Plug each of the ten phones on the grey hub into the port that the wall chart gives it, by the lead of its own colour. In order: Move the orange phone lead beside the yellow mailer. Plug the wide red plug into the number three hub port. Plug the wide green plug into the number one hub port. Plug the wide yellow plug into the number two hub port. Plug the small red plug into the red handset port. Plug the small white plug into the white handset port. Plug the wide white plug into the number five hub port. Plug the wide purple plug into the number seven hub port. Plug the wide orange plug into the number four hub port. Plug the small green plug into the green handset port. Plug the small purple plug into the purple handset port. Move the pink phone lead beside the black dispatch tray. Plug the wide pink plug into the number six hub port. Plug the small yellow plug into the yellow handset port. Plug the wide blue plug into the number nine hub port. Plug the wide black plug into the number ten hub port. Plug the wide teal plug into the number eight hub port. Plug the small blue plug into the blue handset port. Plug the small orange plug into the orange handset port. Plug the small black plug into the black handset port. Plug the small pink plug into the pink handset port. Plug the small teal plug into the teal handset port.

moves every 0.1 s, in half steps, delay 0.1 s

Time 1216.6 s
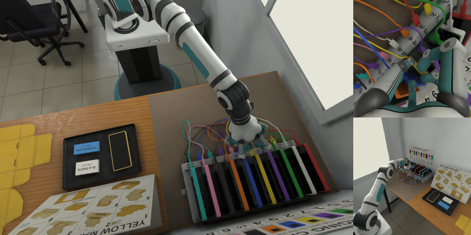C567 R565665291543581459509452413022t500497648i525492608m516522609r485522608l475492608e476597395

Rt500503499
Rt500504498
hold
Rt500505497
hold
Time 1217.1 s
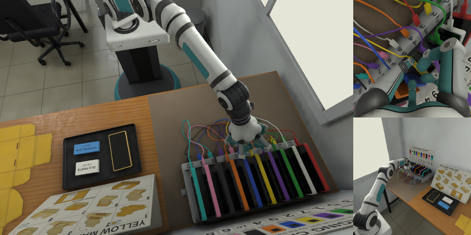C567 R565665291543581459509452413022t500497648i525492608m516522609r485522608l475492608e476597395

Rt500506497
Rt500506497
hold
Rt500506496
Rt500506496
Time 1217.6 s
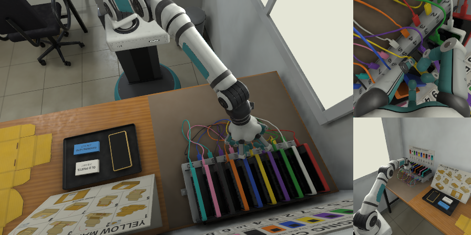C567 R565665291543581459509452413021t500498648i525492608m516522609r485522608l475492608e476597395

R497494497t500507496
R497492497
R497490495t500507496
hold
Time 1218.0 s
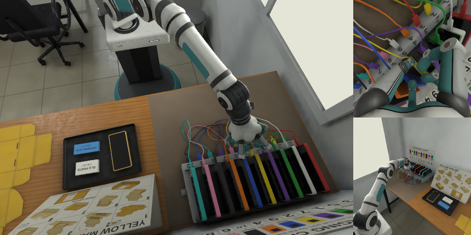C567 R565665291543581460509452413021t500499647i525492608m516522609r485522608l475492608e476597395

R499494496
Rt500506496
hold
hold
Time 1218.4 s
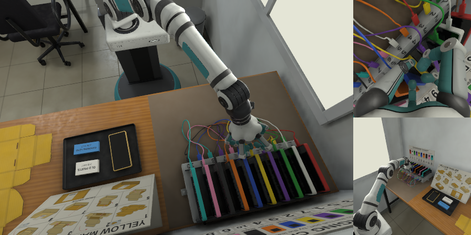C567 R565664291543581460509452413020t500500646i525492608m516522609r485522608l475492608e476597395

hold
R499498494
hold
hold
R498498492
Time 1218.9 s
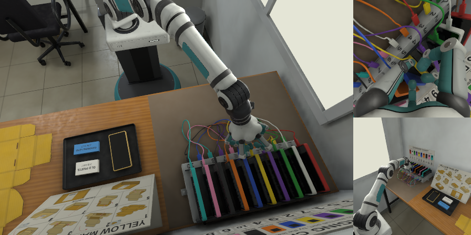C567 R565664290543581460509452413020t500500646i525492608m516522609r485522608l475492608e476597395

hold
hold
Rt500507496
hold
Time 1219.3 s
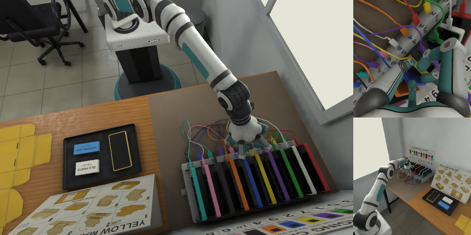C567 R565664290543581460509452413021t500499647i525492608m516522609r485522608l475492608e476598395

Rt500508496
hold
hold
Rt500509495
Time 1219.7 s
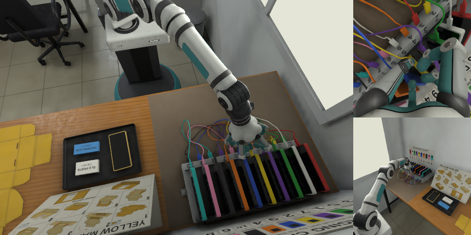C567 R565664290543581460509452413021t500498648i525492608m516522609r485522608l475492608e476598394

R499498496
R500498498
R500496500
R499496502t500508495
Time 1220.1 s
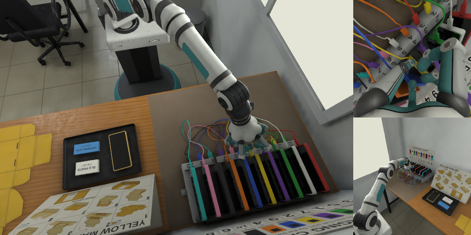C567 R565664290543581460509452413020t500500647i525492608m516522609r485522608l475492608e476597395

R497494505
R496490509
R496484517t500505496
R494476532t500497501
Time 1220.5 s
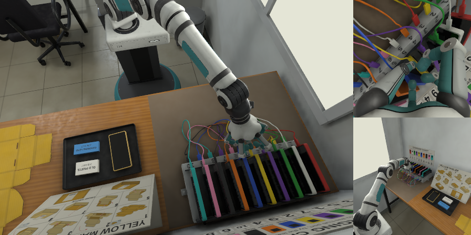C567 R565664291543581459508451413024t500507643i525492608m516522609r485522608l475492608e475595396

R491470537t500494504
R492480525t500494504
hold
Rt500498501
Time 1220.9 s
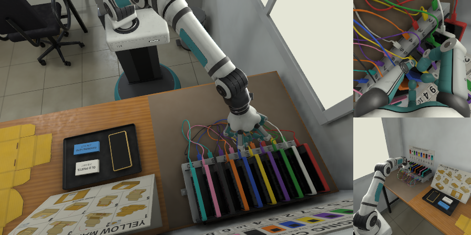C567 R564660297543580459508451413021t500501646i525492608m516522609r485522608l475492608e473588400

hold
hold
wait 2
R496484501501508498500
R494468499503518497500
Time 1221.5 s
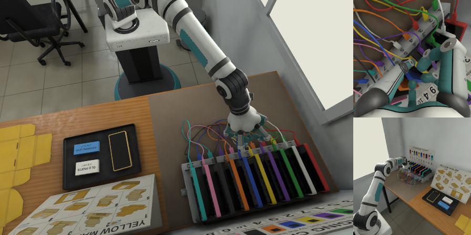C567 R564660297543581459509451413020t500500647i525492608m516522609r485522608l475492608e473589400

R492456500503528495500
R489452499502534493500
R488454493502534493500
R486458485502534493500
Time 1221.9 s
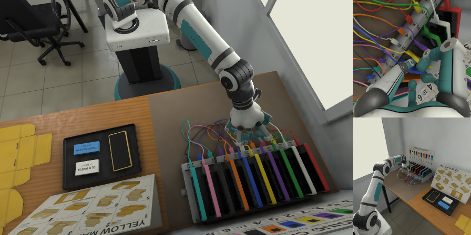C567 R563652296537580453490453412020t500500647i525492608m516522609r485522608l475492608e473586403

R485468479500536492500
R483476473500536492500
R482482469498534492500
R481488466498534490500
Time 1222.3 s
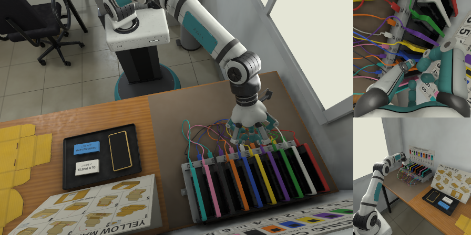C567 R559645290527579445461456419020t500500647i525492608m516522609r485522608l475492608e475588402

R484492467495536489500
R486496466495536489500
R489498466493534489500
R489502466493532487500
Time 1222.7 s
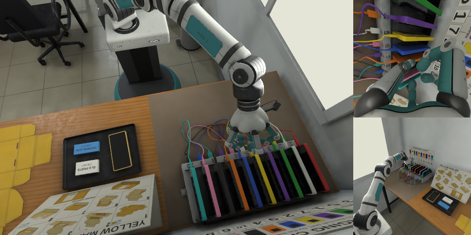C567 R556644282518575436438458433020t500500647i525492608m516522609r485522608l475492608e478594399

R490504467493532487500
R490504467490532486500
R491504473488526486500
R493502479491520488500
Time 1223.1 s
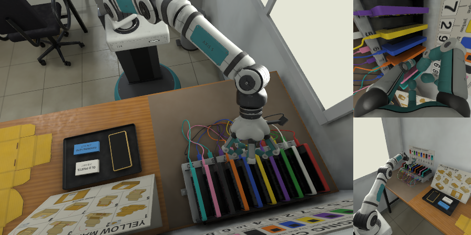C567 R554645274509570429420462453020t500500647i525492608m516522609r485522608l475492608e481602396

R493502481494512493500
R493502481
R495502487
hold
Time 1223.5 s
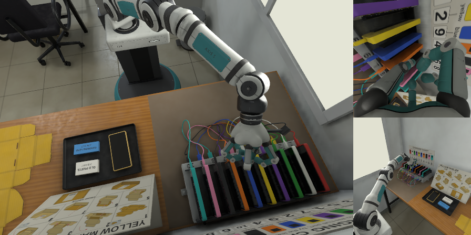C567 R553646270506567426416464460020t500500647i525492608m516522609r485522608l475492608e482608393

R497496503
hold
hold
hold
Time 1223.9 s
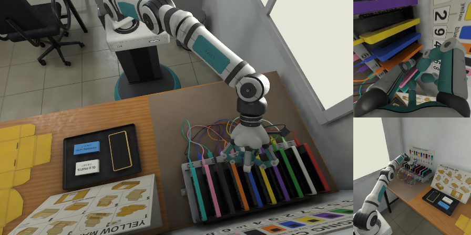C567 R553646269506567426416464460020t500500647i525492608m516522609r485522608l475492608e482608393

hold
R491486521504500501500
R481472542509500502500
R469460565514500505500
R456462581520498505500
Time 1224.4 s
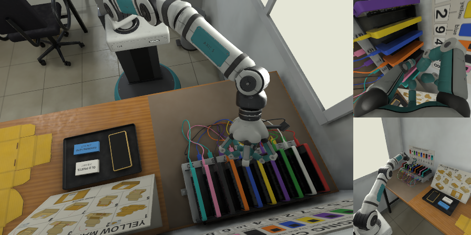C567 R551642275506570429416464458020t500500647i525492608m516522609r485522608l475492608e480601396

R448466589522498507500
R443474588522500507500
R442482589522502507500
R439486587522502507500
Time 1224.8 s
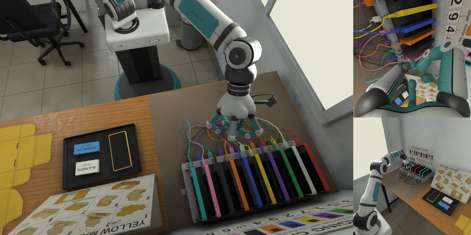C567 R538636297502581442418468452020t500500647i526492608m516522609r485522608l475492608e469577409

R439486587522502505500
R439488587522502505500
R437488588521502503500
R437490586519500503500
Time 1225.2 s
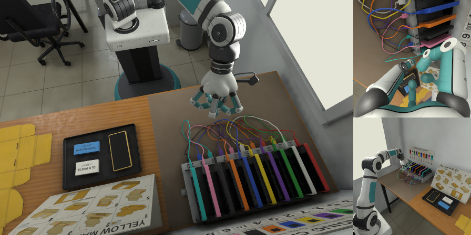C567 R525634316499589454419473448020t500500647i526492608m516522609r485522608l475492608e459565421

R437488586519500503500
R439490585519502503500
R443490578517502502500
R447492571516502500500
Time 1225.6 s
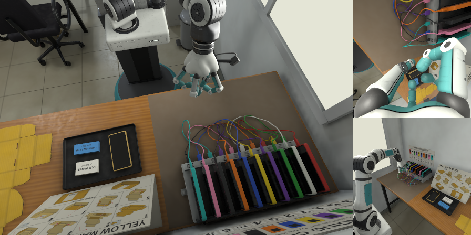C567 R514633332498593464419477446020t500500647i526492608m516522609r485522608l475492608e450559430

R458492556513502501500
R467494543
R476496535504500501500
R478496528
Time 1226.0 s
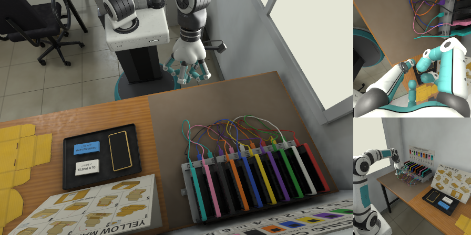C567 R506632344497595470419480445020t500500647i526492608m516522609r485522608l475492608e443556438

R485496516
hold
hold
hold
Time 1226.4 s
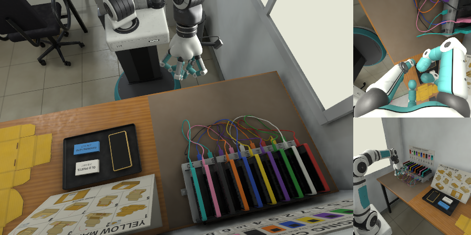C567 R504631347497596471419481445020t500500647i526492608m516522609r485522608l475492608e440555441

hold
Rt500487505i504499511m502503511r498502511l496499511
Rt500457510i519494531m512516531r488516531l481494531
Rt500433506i544485538m527537538r472537538l456485538
Rt500426496i554482527m533545527r467545527l446482527
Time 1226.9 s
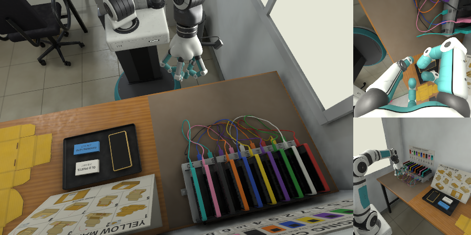C567 R504632346497596472419481445049t500475655i534489629m521529629r479529629l466489629e440555441

Rt500449491i540487510m525534510r475534510l460487510
Rt500472491i523493499m515520499r486520499l477493499
Rm506508498
Rt500497498r497504499
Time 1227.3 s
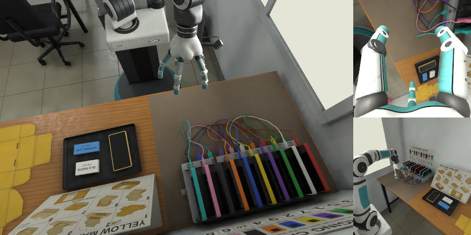C567 R504632346497596472419481445158t500412648i583473647m551571648r449571647l417473647e440555441

Rt500499500
hold
hold
hold
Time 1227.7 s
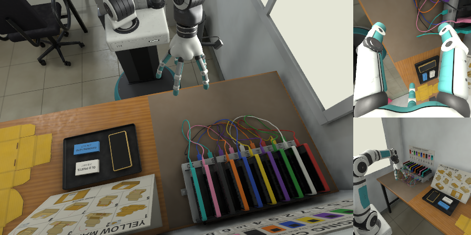C567 R504631346497596472419481445158t500410647i585473647m553573647r447573647l415473647e440555441

hold
hold
hold
hold
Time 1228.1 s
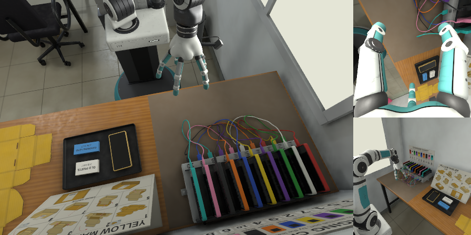C567 R504631346497596472419481445158t500410647i585473647m553573647r447573647l415473647e440555441

hold
hold
hold
hold
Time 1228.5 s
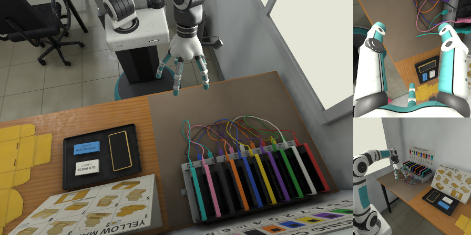C567 R504631346497596472419481445158t500410647i585473647m553573647r447573647l415473647e440555441

done
